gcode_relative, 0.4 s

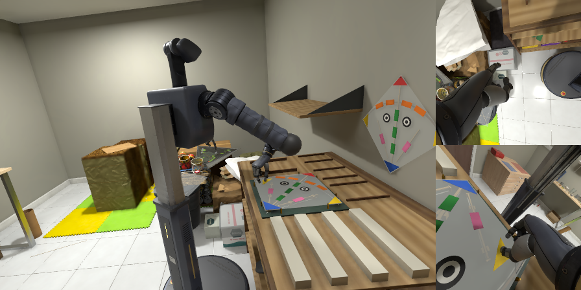R 305 -257 897, -12 -8 -99, -92 38 8, 12, tips 15 27 124, 15 65 126, 7 44 74, -10 40 66, -21 39 59. L 409 268 1004, -60 18 -78, -75 22 62, 0, tips 33 -78 95, 27 -143 96, 5 -41 64, -10 -37 61, -22 -37 55. Base. Camera -640 -823 1427, 71 65 -27, 65 -76 -11

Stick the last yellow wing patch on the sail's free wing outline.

T1 G91 G1 X0.0 Y0.0 Z0.0 A0.0 B0.0 C0.0 S12.4
T2 G91 G1 X14.4 Y-49.6 Z-9.1 A-11.3 B-5.6 C-30.3 S0.1
